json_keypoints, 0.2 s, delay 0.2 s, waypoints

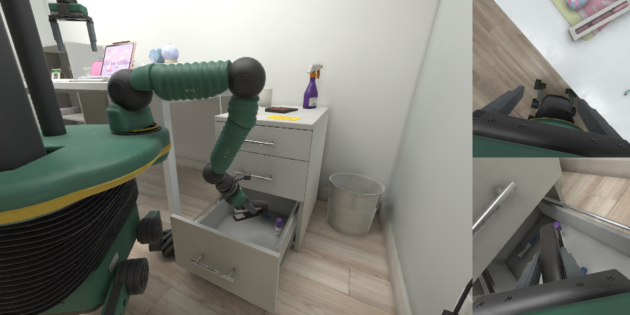R 154 -553 271, 36 -55 -75, -93 -27 -24, 38. L 438 101 870, 0 0 -100, 0 -100 0, 110. Base. Camera -564 -406 747, 93 -11 -34, -12 -99 0
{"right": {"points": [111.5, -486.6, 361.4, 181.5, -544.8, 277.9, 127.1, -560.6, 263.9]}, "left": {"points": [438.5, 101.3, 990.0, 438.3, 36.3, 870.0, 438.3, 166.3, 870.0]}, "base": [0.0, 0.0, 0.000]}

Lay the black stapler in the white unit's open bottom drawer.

{"right": {"points": [149.8, -481.5, 273.7, 203.2, -544.5, 186.0, 184.6, -550.2, 181.1]}, "left": {"points": [438.9, 100.8, 989.6, 438.9, 35.8, 869.6, 438.9, 165.8, 869.7]}, "base": [0.1, 0.7, 0.000]}
